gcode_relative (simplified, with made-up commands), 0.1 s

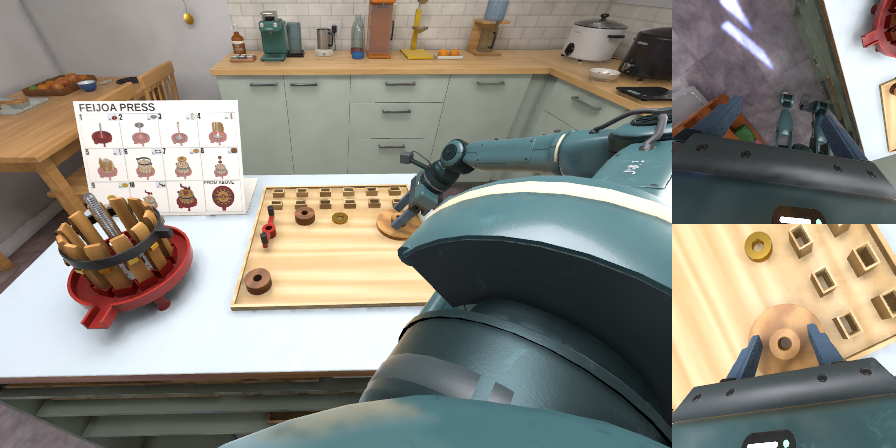R 330 -606 40, 45 21 -87, 44 -90 0, 64. L 413 225 341, 0 0 -100, 0 -100 0, 110. Base. Head -50 41. Camera 84 -64 510, 49 -58 -66, -76 -65 0

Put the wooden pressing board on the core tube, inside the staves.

T1 G91 G1 X0.5 Y0.2 Z-1.7
